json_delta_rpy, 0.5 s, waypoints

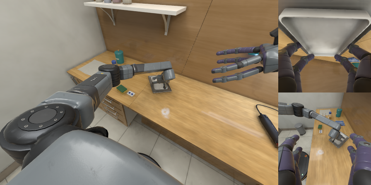R 615 -61 445, 2 85 -53, 100 -3 0, 151, tips 22 -87 176, 22 87 176, -22 87 176, -22 -87 176. L 835 259 38, 50 40 -76, -64 77 -1, 128, tips 22 74 175, 22 -74 174, -22 -43 175, -22 43 175. Camera 116 42 675, 56 36 -75, 54 -84 0

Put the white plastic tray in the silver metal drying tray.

{"right": {"position": {"x": -0.1, "y": 0.0, "z": 0.0}}, "left": {"position": {"x": 0.0, "y": 0.1, "z": 0.2}, "grip": 0.99, "thumb": {"thumb_x": 0.0, "thumb_y": 9.3, "thumb_z": 1.0}, "index": {"index_x": 0.0, "index_y": -11.7, "index_z": 1.1}, "middle": {"middle_x": 0.0, "middle_y": -33.1, "middle_z": 1.1}, "ring": {"ring_x": 0.0, "ring_y": 33.5, "ring_z": 1.1}}}
